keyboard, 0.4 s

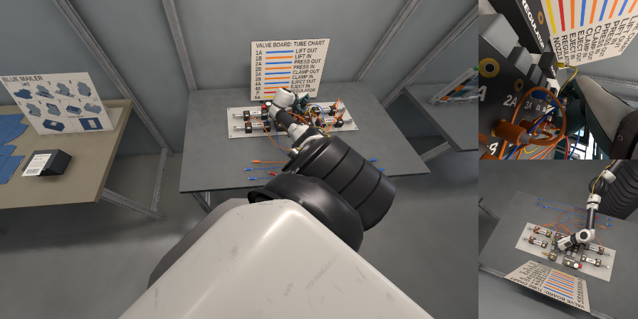R 357 616 654, 74 64 -20, 27 0 96, 2, tips 17 34 106, 18 57 108, 7 45 63, -10 43 56, -22 42 50. Base. Head -45 60. Camera 695, 0 87 50, 100 0 0

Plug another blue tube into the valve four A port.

> a3 f8 x2 thumb 0 -1 1 index 0 1 1
